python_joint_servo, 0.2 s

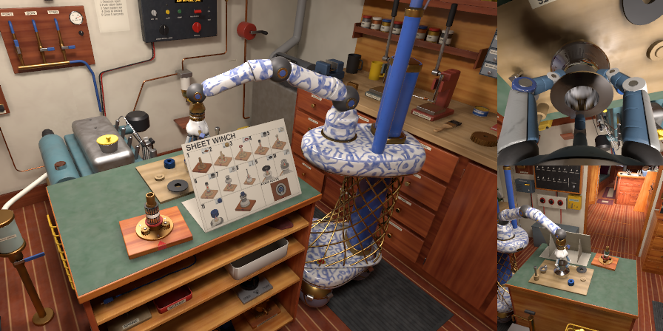R joints -10 59 0 50 1 68 25, 695 135 92, 3 0 -100, 96 -26 3, 52, tips 0 -33 146, 30 18 146, -29 17 146. Torso joints 571. Base. Camera 590 1371 793, -7 -85 -53, -100 7 3
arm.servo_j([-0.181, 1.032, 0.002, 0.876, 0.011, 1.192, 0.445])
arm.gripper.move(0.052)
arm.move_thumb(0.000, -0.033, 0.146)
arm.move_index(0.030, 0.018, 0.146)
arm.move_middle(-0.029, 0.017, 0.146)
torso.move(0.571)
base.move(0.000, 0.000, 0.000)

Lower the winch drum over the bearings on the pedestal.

arm.servo_j([-0.162, 0.926, 0.001, 0.965, 0.013, 1.210, 0.426])
arm.gripper.move(0.037)
arm.move_thumb(0.000, -0.010, 0.138)
arm.move_index(0.003, 0.001, 0.133)
arm.move_middle(-0.003, 0.001, 0.133)
